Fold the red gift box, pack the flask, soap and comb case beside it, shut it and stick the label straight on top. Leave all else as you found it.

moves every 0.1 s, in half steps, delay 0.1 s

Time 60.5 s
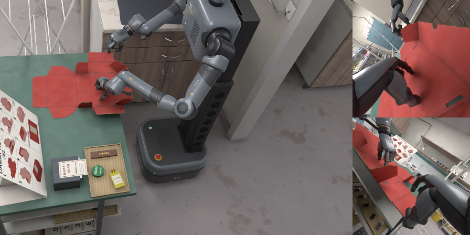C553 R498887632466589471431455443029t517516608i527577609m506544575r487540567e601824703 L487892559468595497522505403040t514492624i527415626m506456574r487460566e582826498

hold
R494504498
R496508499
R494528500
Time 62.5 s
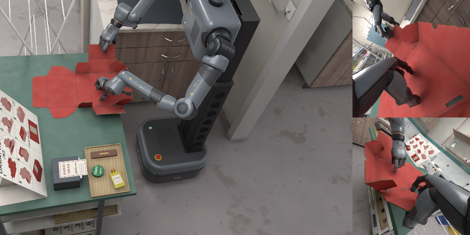C553 R491871617493599488451486414029t517516608i527577609m506544575r487540567e555803712 L487892559468595497522505403040t514493624i527415626m506456574r487460566e582826498

R514466426499462497500
R515474423499462497500
R516484421501462498500t501500500
R516494421500462500500
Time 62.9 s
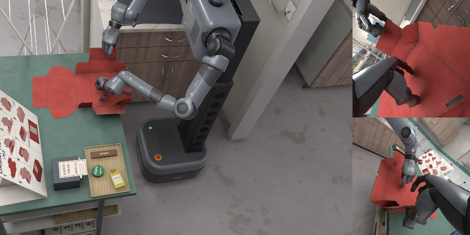C553 R495864602497599487477486404029t517516608i527577609m506544575r487540567e543802705 L487892559468595497522505403040t514493624i527415626m506456574r487460566e582826498

R517502423498464499500
R514506433499470497500
R506500449501478498500
R489470494
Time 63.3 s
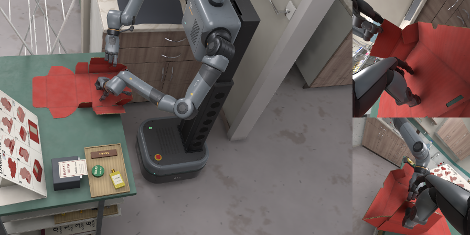C553 R499864586501599486501486401029t518515608i527577609m506544575r487540567e534806695 L487892559468595497522505403040t514493624i527415626m506456574r487460566e582826498

R478444537500498500500
R480456537t499500500
R490484516
hold
